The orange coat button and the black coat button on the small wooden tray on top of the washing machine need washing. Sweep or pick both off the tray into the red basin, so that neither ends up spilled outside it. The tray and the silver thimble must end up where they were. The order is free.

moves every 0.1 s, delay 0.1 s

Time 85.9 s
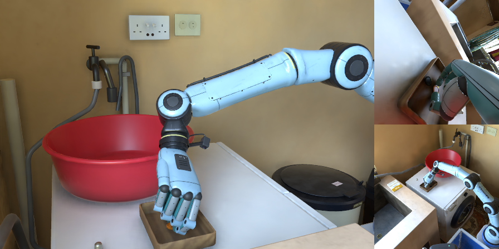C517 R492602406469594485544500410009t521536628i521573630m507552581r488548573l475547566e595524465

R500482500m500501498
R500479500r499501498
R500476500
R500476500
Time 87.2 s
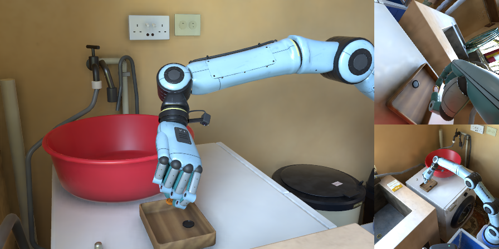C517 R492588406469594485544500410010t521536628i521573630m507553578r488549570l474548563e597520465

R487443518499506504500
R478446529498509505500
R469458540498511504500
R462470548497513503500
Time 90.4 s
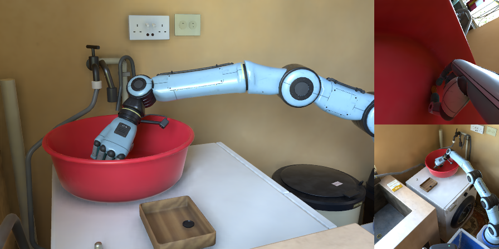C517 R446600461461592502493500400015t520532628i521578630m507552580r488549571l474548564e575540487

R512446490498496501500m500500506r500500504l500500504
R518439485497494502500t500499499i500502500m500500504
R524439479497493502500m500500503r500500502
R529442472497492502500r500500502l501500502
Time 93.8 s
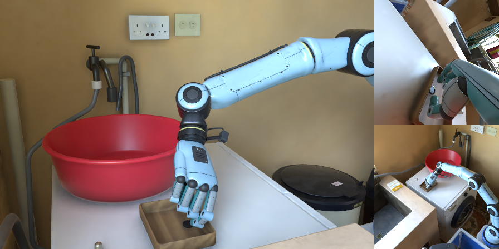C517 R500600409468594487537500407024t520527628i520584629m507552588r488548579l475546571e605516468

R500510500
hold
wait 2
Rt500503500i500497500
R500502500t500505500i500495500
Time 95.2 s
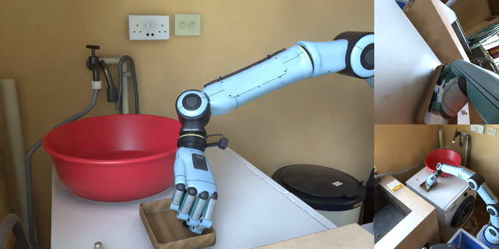C517 R500603409468594487537500407012t521534628i521576629m507552588r488548579l475546571e604517467

Rt500501500i500499501
Rt500501499i500499499r500500499
Rt500503498i500496498m500500497r500500497l501501498
Rt501505497i501494497m500500496r500500496l501501497
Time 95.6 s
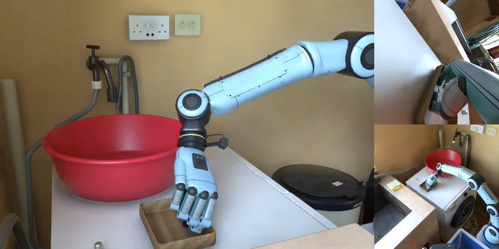C517 R500603409468594487537500407009t521535628i521574630m508552588r488548579l475546571e604517467

R500500500i501494498
R500498500t500506498i501493498m500500496r500500496l501500497
R500495500t500506498m500500496l501500497
R500491500t500505498i501494498m500500496r500500497
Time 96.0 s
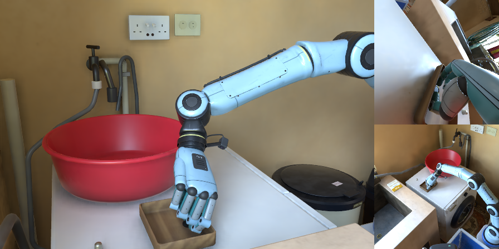C517 R500603409468594487537500407009t521536628i521574629m508552583r489548574l475547567e604517467

R500488500t500503499i501496499m500500496r500501497l500500497
R501485500t500502499l500501498
R501482500m500501498
R500478500i500497498r499502499l500501499
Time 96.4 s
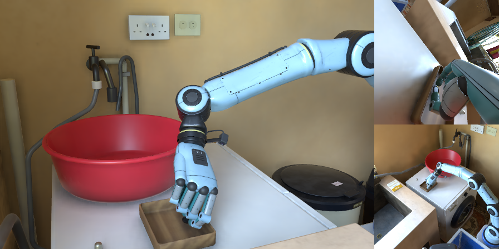C517 R500600409468594487537500407009t521536628i521573630m508552578r489548570l475547563e605516467

R500476500l500501500
R500476500
R500483500
hold
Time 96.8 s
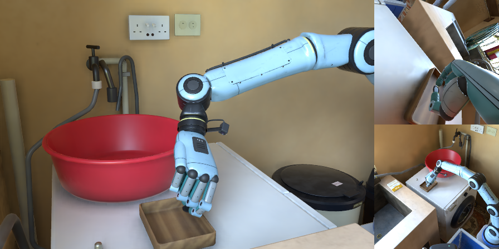C517 R500593409468594487537500407010t521536628i521573630m508553577r488550570l474549563e606514468

R500497500m500500501
hold
hold
R499487501
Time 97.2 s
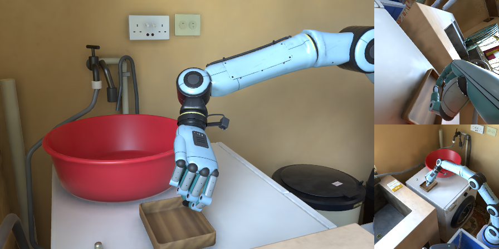C517 R500591409468594487537500407010t521536628i521573630m508553578r488550570l474549563e607514468

R497474503500501500500
R492457509499503501500
R487449515499506502500
R479445524498508503500
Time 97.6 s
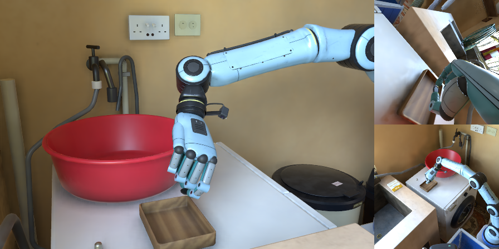C517 R499584410468594488536500407010t521536628i521573630m508553578r488550570l474549563e607513468

R472447531497510503500
R465455538496512503500
R461464543495513503500i501496498
R457473547495514502500t500503499
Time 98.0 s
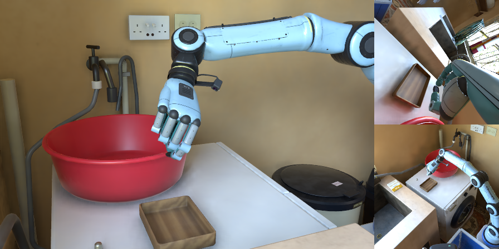C517 R489566420463592488524497403010t521536628i521573630m508553578r488550570l474549563e606511472

R454483550496515501500t500504498i501495497m500500498r500501498l500500499
R452494551497516501500t500505498i501494497l500501498
R452503551497516501500m500501497r500501498
R452512550497515501500t500506497i501493497r500501498
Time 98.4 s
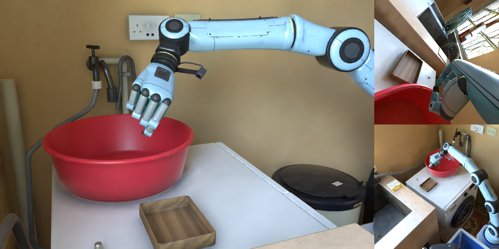C517 R476560434461592490510493401010t521535628i521573629m508553577r488550568l474549562e599515478

R453521549497515501500l500500499
R456529546499515501500
R458535544501515500500
R460541540504516499500
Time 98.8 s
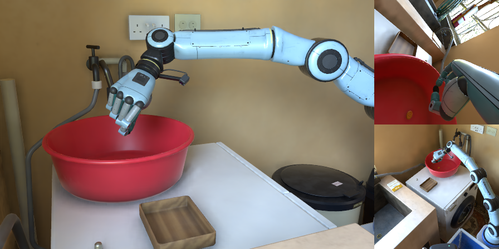C517 R458567452460591494491490401010t521535628i521573629m508554575r488551566l474550561e590522484

R462547537507515498500
R465552534508515498500
R468555531507513499500
R474555526505509499500
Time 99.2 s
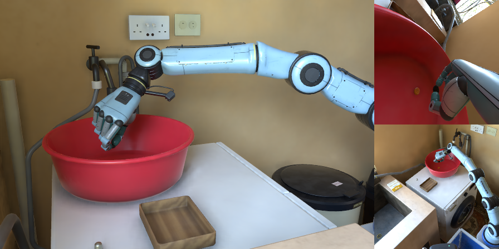C517 R446582464462592507475497403010t521535628i521573629m508554575r488551566l474550561e581531487

R480553520503506500500
R487544513
R493534507
R497519503i501494497
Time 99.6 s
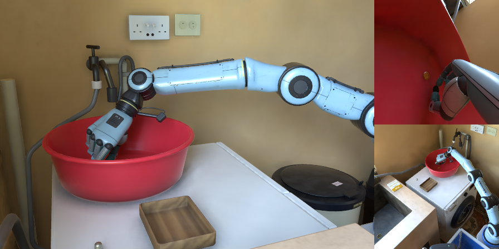C517 R440598471464592512468500405010t521535628i521573629m508554575r488551566l474550561e575539489

R499510501t500503498i501496498
Rt500502499m500499501r500500501l501500501
Rm500499502r500499502l501499502
Ri500497499m500499503
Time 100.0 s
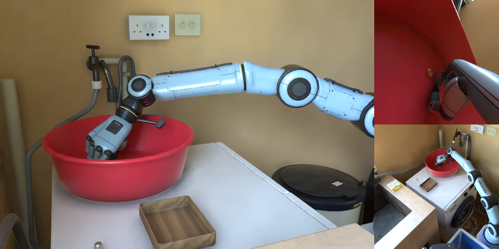C517 R439602472463592513468500405010t521535628i521573629m508553575r488551567l474550561e574541489

Rr500499502
Rt500501499i500498499m500500501r499500500
R500501500t500499500i501500500m500500498r500501499l500501499
Ri500501500
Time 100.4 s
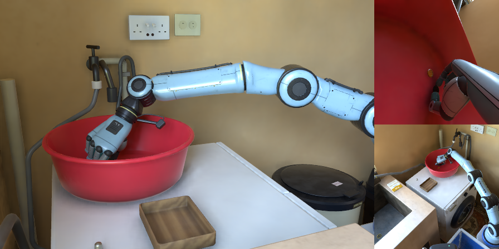C517 R439602472463592513468500405010t521535628i521573629m508553578r488550569l474549562e574541489

Rt500499500
R500496500t500497500i499504500m500500503r500499502l501499502
R501487500t500494500i499507500m500500507l501498504
R501474500t499492501i499510500m500499509r500497505l500499503
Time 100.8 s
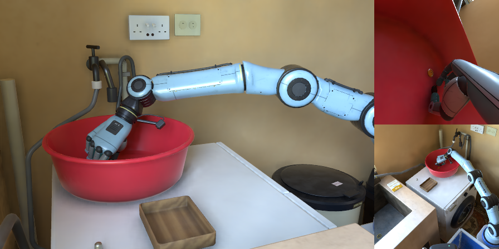C517 R439602472463592513468500405014t520533628i521576629m508552578r488550569l474549563e574541489

R501460500t499491500i499510500m500500507r500497505l501497504
R502449500499500500500t499495500i499507500m500500505r500497504l501498504
R505440501498499501500m500500503r500500502
R509436501497499501500r500500502l500500502
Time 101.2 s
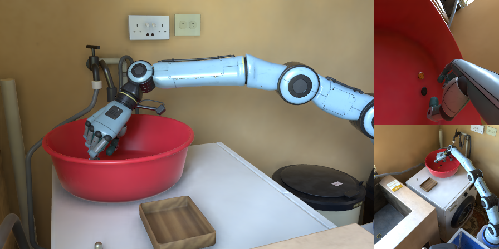C517 R439589472463592512468499405028t519523628i520587629m508552587r489547575l475546568e575539489

R513433502496498501500r500500502l500500502
R518434502495498501500r500500502
R524437502495498501500r500501502l500501502
R531441502494498501500
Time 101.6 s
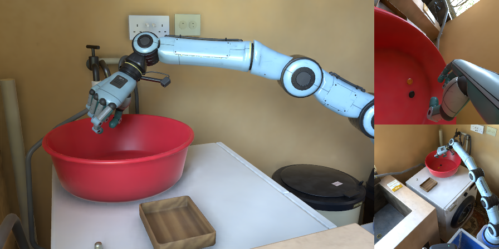C517 R443568472461592507470495405028t519523628i519588629m508552588r489547577l475546570e577534490

R539446502495498501500
R544452503495498501500
R548459503496498501500
R546469503496498501500
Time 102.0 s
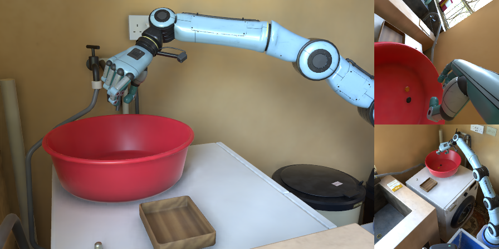C517 R454552472460592502472490405028t519523628i519588629m508552588r489548578l474547571e587523492

R541478502
R530487501
R517493500
hold
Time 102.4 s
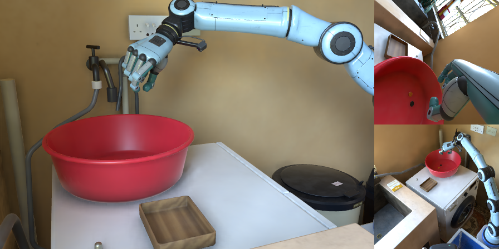C517 R467544473459591498473486405028t519523628i519588629m508552588r489548578l474547571e602511492

hold
hold
hold
hold
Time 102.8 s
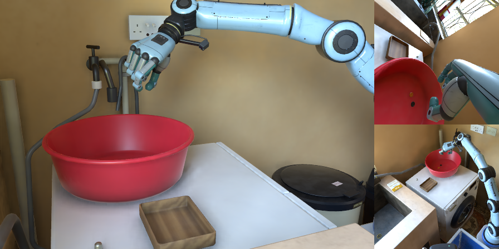C517 R469543473459591498473486405028t519523628i519588629m508552588r489548578l474547571e603510492

hold
hold
hold
hold
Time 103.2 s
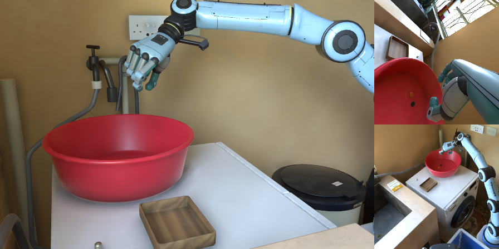C517 R469543473459591498473486405028t519523628i519588629m508552588r489548578l474547571e603510492

done
